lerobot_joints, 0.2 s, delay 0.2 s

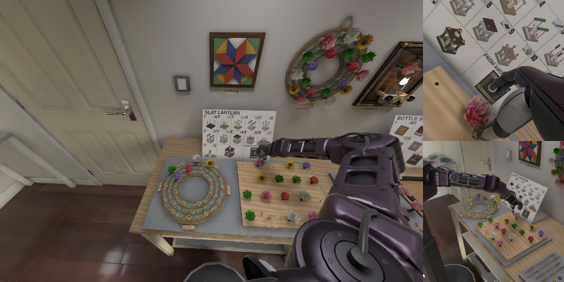R joints 76 77 -118 83 45 -21 66, 450 -491 110, 0 0 -100, 94 -34 0, 60, tips 13 3 105, 20 76 105, 5 76 105, -8 34 56, -17 33 50. Torso joints 786. Base. Head -26 44. Camera 124 -40 711, 65 -31 -70, -44 -90 0
{"j1.pos": 75.9, "j2.pos": 77.2, "j3.pos": -117.7, "j4.pos": 82.8, "j5.pos": 44.8, "j6.pos": -20.8, "j7.pos": 66.1, "grip.pos": 75, "thumb_x.pos": 12.7, "thumb_y.pos": 2.8, "thumb_z.pos": 104.6, "index_x.pos": 20.2, "index_y.pos": 75.7, "index_z.pos": 105.5, "middle_x.pos": 5.4, "middle_y.pos": 76.0, "middle_z.pos": 105.5, "ring_x.pos": -8.1, "ring_y.pos": 33.9, "ring_z.pos": 55.6, "little_x.pos": -17.4, "little_y.pos": 33.0, "little_z.pos": 50.2, "t1.pos": 785.6, "forward.pos": 0.0, "left.pos": 0.0, "turn_left.pos": 0.0, "pan.pos": -25.9, "tilt.pos": 44.0}

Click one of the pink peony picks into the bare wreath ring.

{"j1.pos": 69.0, "j2.pos": 73.9, "j3.pos": -115.1, "j4.pos": 78.3, "j5.pos": 38.3, "j6.pos": -17.5, "j7.pos": 73.6, "grip.pos": 61, "thumb_x.pos": 12.8, "thumb_y.pos": 10.3, "thumb_z.pos": 104.6, "index_x.pos": 20.2, "index_y.pos": 70.9, "index_z.pos": 105.5, "middle_x.pos": 5.4, "middle_y.pos": 69.9, "middle_z.pos": 105.0, "ring_x.pos": -8.1, "ring_y.pos": 33.9, "ring_z.pos": 54.6, "little_x.pos": -17.3, "little_y.pos": 33.0, "little_z.pos": 49.2, "t1.pos": 785.6, "forward.pos": 0.0, "left.pos": 0.0, "turn_left.pos": 0.0, "pan.pos": -25.8, "tilt.pos": 44.0}
